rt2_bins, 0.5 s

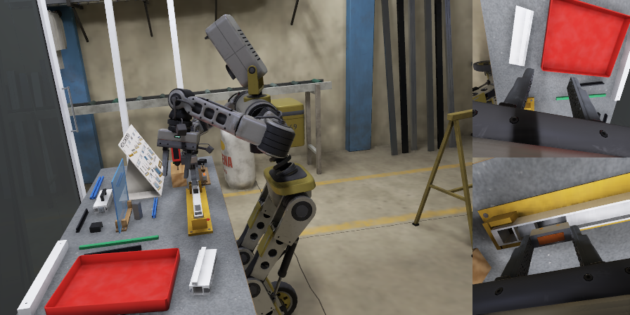R 316 -121 839, 0 1 -100, 0 100 1, 54. L 364 402 1062, 21 13 -97, 97 -19 18, 50. Base. Camera 312 1485 1436, -11 -95 -31, -99 14 -8

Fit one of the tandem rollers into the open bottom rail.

0 127 127 104 127 127 128 153 128 128 128 128 128 128 140 128 128 128
